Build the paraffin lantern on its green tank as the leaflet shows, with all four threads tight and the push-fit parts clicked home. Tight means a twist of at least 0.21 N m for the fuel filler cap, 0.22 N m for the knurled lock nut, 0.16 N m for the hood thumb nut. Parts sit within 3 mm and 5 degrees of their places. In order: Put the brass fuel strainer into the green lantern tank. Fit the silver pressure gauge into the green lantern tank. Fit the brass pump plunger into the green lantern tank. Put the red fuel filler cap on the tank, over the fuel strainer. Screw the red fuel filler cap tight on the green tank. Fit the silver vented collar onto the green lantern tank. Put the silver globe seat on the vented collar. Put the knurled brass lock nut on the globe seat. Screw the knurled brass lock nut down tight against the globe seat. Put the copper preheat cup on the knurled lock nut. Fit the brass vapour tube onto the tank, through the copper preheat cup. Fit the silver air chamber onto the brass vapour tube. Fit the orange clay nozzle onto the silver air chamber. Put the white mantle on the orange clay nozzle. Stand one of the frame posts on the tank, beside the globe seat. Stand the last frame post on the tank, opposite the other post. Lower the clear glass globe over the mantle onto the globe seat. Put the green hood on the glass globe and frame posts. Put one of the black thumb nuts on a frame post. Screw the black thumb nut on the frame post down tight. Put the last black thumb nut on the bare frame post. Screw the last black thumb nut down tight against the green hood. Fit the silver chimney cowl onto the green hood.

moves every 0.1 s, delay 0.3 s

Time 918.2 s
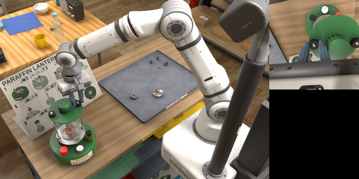C544 R447699442500600500421500439022e533606437

R500500500500501500500
R500500500500509500500
R500500500500517500500
R500500500500521500500
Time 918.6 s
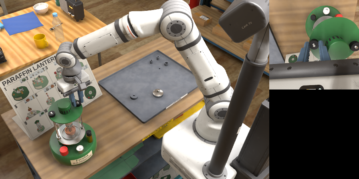C544 R447699442500600500421500439022e533606437

R500500500500498500500
hold
hold
hold
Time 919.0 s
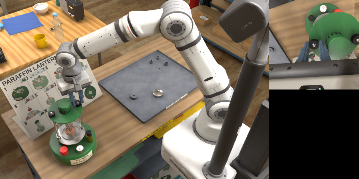C544 R447699442500600500415500447022e533606437

hold
R500500500500500500510
R500500500500500500508
hold
hold
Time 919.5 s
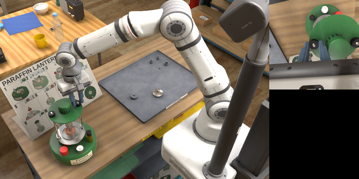C544 R447699442500600500416500446022e533606437

hold
hold
R501490500
R503480502
R511477510
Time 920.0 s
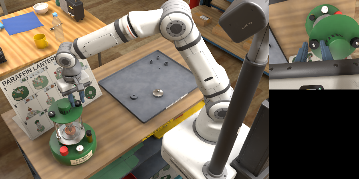C544 R447699442500600500416500445030e533606437

R521483518
R529499526
R534515530500501500500
R537524532
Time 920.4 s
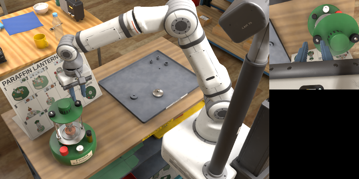C544 R453691447500600500416499445030e539602439

R537525532
R537524532
R536524532500500500540
R536524532
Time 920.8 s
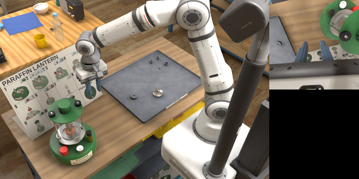C544 R468701460500600500416499446030e548599442

R537525532
R537525531501501499500
R536525531
R536524532
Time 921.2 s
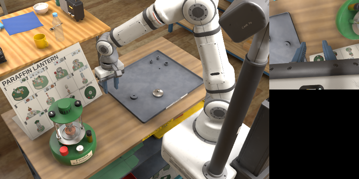C544 R483711473499600499416499446053e553597446

R536524532
R536525532500501500500
R536525532
R536525532
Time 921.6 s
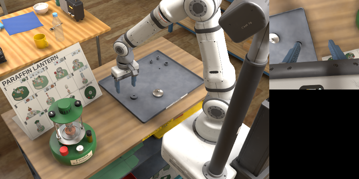C544 R499722487500600499415500447070e555597452

R537524531
R536524531
R536525532
R536525533
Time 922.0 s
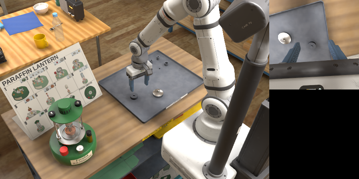C544 R512731498500600499415499448070e556599461

R535524532501501500500
R530522527
R524520521
R514517512
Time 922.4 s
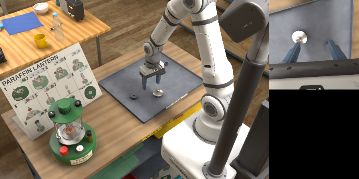C544 R527741512500600499415499448070e557603473

R505515505
R501509501
hold
hold
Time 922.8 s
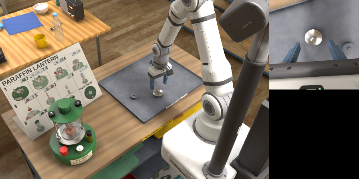C544 R534749518500600500414500448070e556607481

hold
R500508501
R500517501
R500524501
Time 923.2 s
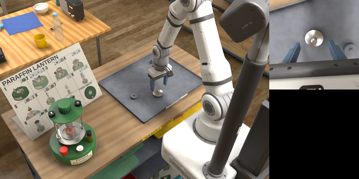C544 R534750518500600500414500448070e556608482

R500525500
R501520500
R501514500
R500506500500500500500
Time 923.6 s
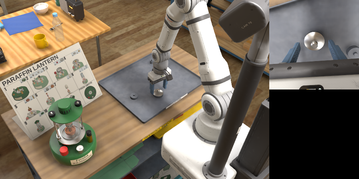C544 R534759518500600500414500448070e552613489

hold
R500500500
R500500500500500500460
R500500500500500500460
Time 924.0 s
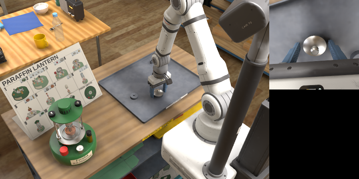C544 R534762518500600500414500448070e551616491

R500499500500500500460
R500500500500500500460
R500500500500500500460
R500500500500500500490
R500500500500500500490
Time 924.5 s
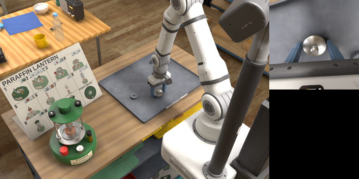C544 R534762518500600500414500448055e551616491

R500500500500500500490
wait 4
R500490499
R498480498
R491470492
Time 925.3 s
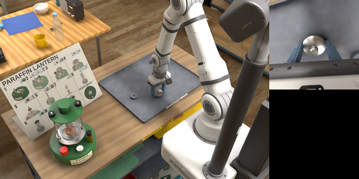C544 R534762518500600500414500448055e551616491

R483467485
R474468478
R468471472
R465472470
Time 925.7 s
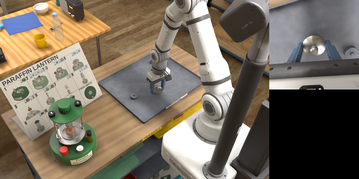C544 R531752515500600500414500448055e553609482

R464472469
R464472470
R464472470
R464472469499501500500
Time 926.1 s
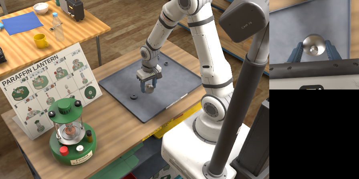C544 R516739503500600500414500448055e552602467

R464472469
R464472470
R464472470
R463472470
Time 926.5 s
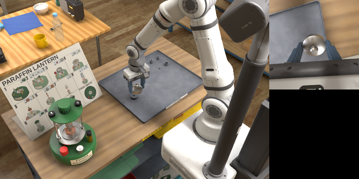C544 R500726488501600500414500449055e553599456

R463472469
R464472469500500500500
R464472470
R464472470
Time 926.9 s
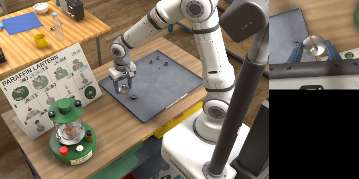C544 R486716477500600500414500449055e552598449

R464472470
R464472470
R464472470
R464472470
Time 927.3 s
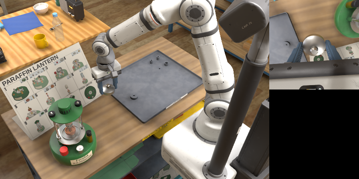C544 R471704465501600500414501449055e549599444

R464472469
R464472469
R464473470500501500500
R464475470
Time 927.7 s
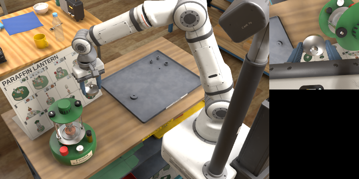C544 R456692452501600500414501449055e542601440

R464479470
R472497475
R481515484
R491521493
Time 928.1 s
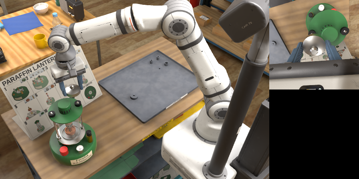C544 R441681439501600500413501450055e532606436

R497516498
R500509499
hold
hold
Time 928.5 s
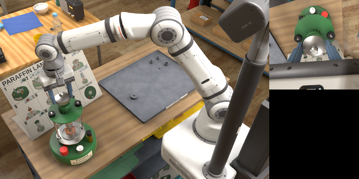C544 R435688435501600500413501450055e526610435

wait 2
R501502500
R501504500
R500505500
R500505500
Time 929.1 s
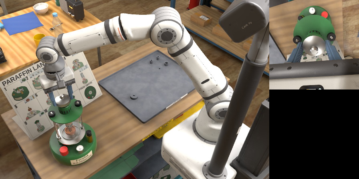C544 R435689435501600500413500450055e526610435

R500505500
R500504500500500501500
R500504500
R501505500
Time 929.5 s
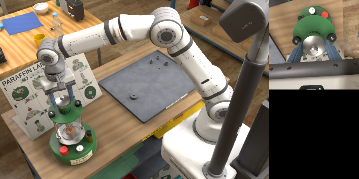C544 R436691435501600500413500450055e526610435

R500505500
R500505500
R500505500
R500506500
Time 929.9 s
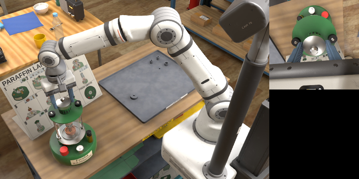C544 R436693435500600500413500450055e526610435

R500508500
R500510500
R500512500
R500514500
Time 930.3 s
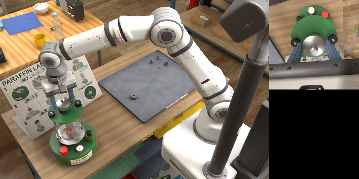C544 R436694435499600500413499450055e526611435

R500512500
hold
hold
R500502500
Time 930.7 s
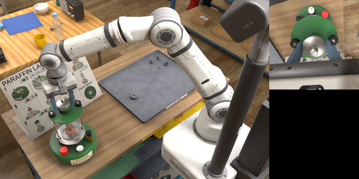C544 R435696435499600500413499450055e525611435

R500497500
R501496500
hold
hold
hold
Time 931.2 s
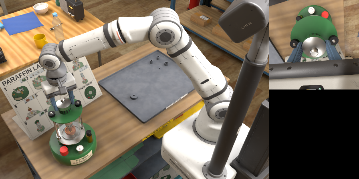C544 R435695435500600500413499450054e525611435

R501499500500500500500
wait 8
R500500500500500500510
hold
hold
hold
hold
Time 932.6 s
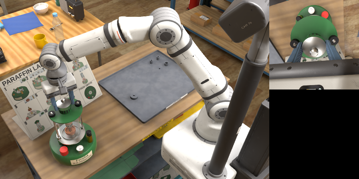C544 R436695435499600500413499450057e525611435

hold
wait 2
R500489500500500499500
R500478499
R500468499
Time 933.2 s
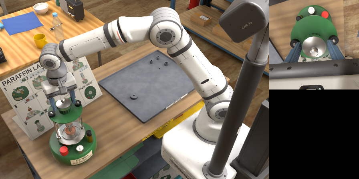C544 R436695435499600500413499450064e525611435

R501462500
R504457500
R511458500
R526470500
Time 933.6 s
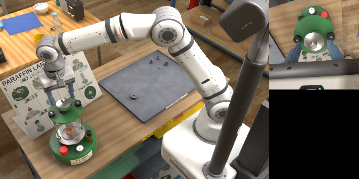C544 R436681435500600500413500450064e527609435

R540485501
R548494501
R549498501
R543499500
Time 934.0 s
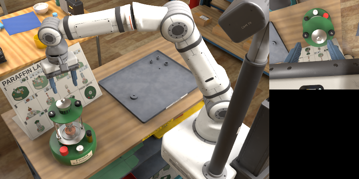C544 R448671435500600500413500450064e538603435

R535499500
R525500500
R517500500
R508500500
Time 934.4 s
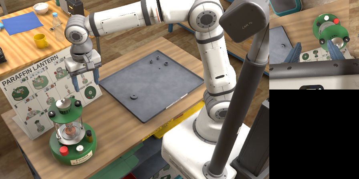C544 R463670435500600500413500450064e555596435

hold
hold
hold
hold
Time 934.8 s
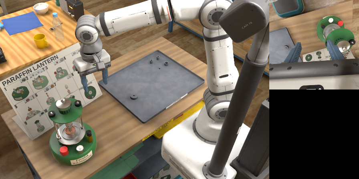C544 R468670435500600500413500450064e560595435

hold
hold
hold
hold
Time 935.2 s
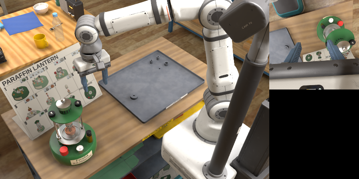C544 R468670435500600500413500450064e559595435

hold
hold
hold
hold
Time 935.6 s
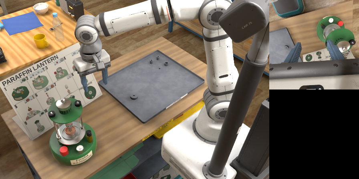C544 R468670435500600500413500450064e559595435

done
